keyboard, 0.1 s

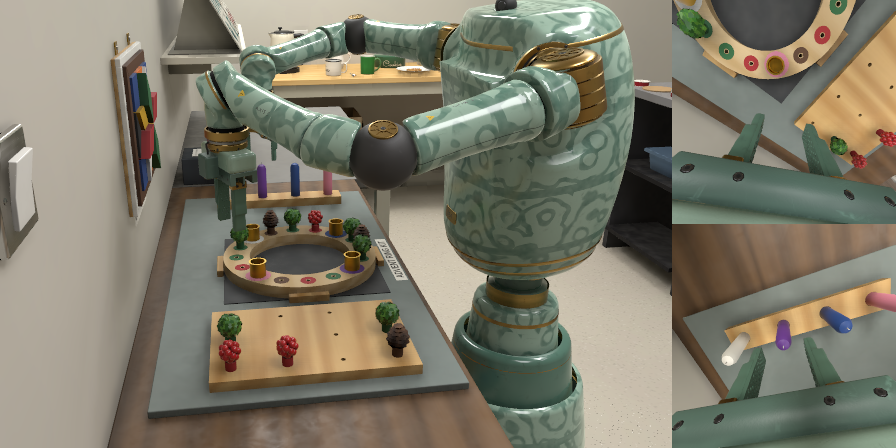R -178 420 1530, 0 100 0, 100 0 7, 48. L -173 388 1025, -1 100 1, 55 1 -83, 48. Base. Camera 557, 0 36 93, 100 0 0

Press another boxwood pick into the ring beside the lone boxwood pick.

L> d2 r1 s24 q1
